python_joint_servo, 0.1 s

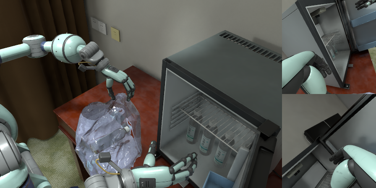R joints -3 16 48 145 35 -64 75, 430 -455 417, 93 33 -17, 35 -93 14, 96, tips 15 -12 123, 21 106 124, 4 106 125, -13 107 122. L joints 76 25 -73 102 71 -55 25, 524 -84 302, -6 -26 -96, -58 79 -18, 49, tips 15 -15 124, 21 -79 126, 4 -79 125, -12 -80 122. Torso joints 462. Camera 108 -699 971, 49 57 -66, 76 -65 0
right.servo_j([-0.057, 0.283, 0.836, 2.536, 0.610, -1.124, 1.313])
right.gripper.move(0.096)
right.move_thumb(0.015, -0.012, 0.123)
right.move_index(0.021, 0.106, 0.124)
right.move_middle(0.004, 0.106, 0.125)
right.move_ring(-0.013, 0.107, 0.122)
left.servo_j([1.319, 0.430, -1.277, 1.778, 1.245, -0.954, 0.428])
left.gripper.move(0.049)
left.move_thumb(0.015, -0.015, 0.124)
left.move_index(0.021, -0.079, 0.126)
left.move_middle(0.004, -0.079, 0.125)
left.move_ring(-0.012, -0.080, 0.122)
torso.move(0.462)

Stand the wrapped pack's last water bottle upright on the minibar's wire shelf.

right.servo_j([-0.057, 0.283, 0.837, 2.536, 0.611, -1.124, 1.313])
left.servo_j([1.321, 0.373, -1.353, 1.681, 1.275, -0.995, 0.207])
left.gripper.move(0.050)
left.move_index(0.021, -0.080, 0.126)
